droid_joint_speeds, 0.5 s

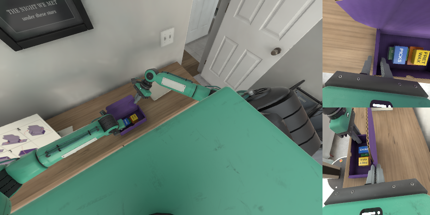R joints 26 33 -40 95 77 -72 -66, 545 -111 119, -1 68 -74, 99 9 7, 3. L joints 52 28 -95 106 37 -78 83, 461 67 41, 23 1 -97, -4 -100 -2, 26. Torso joints 884. Base. Camera 110 -36 767, 41 -26 -87, -53 -85 0

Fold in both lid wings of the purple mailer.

[0.00, 0.00, 0.00, 0.00, 0.00, 0.00, 0.00, 1.00, 0.27, 0.11, -0.10, 0.18, 0.30, -0.01, -0.67, 0.71, 0.000, 0.000, 0.000, 0.000]
